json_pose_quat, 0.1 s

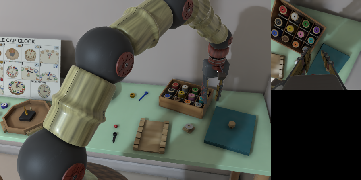R 732 -249 95, 0 1 -100, 39 -92 -1, 40. Base. Camera -217 -280 843, 74 29 -61, 33 -94 -5
{"arm": {"position": [0.732, -0.249, 0.095], "rotation": [0.004, -0.980, -0.198, -0.002], "gripper": 0.040}, "base": [0.000, 0.000, 0.000]}

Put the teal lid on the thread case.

{"arm": {"position": [0.699, -0.289, 0.091], "rotation": [0.001, -0.962, -0.274, 0.002]}}
